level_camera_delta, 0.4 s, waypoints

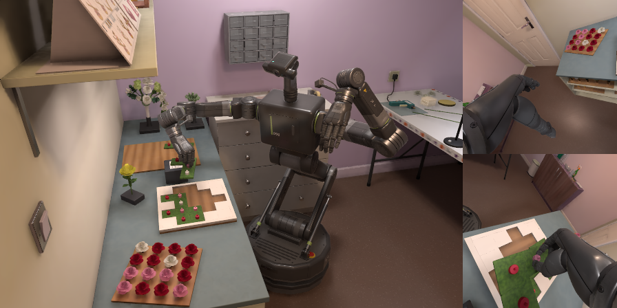R -212 793 1378, 0 100 0, 67 0 -75, 4, tips 15 33 124, 16 59 125, 7 45 63, -10 42 56, -22 42 51. L 323 553 1099, 0 100 0, 55 0 83, 96, tips 15 12 123, 21 -106 124, 4 -106 125, -13 -107 122, -28 -104 102. Base. Camera 973, -1 48 88, 100 3 0

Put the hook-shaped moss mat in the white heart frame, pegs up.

R506601495500479500496t501511497i502488496m500500500r500500500l501499500 L500500500500500500500 B500500500
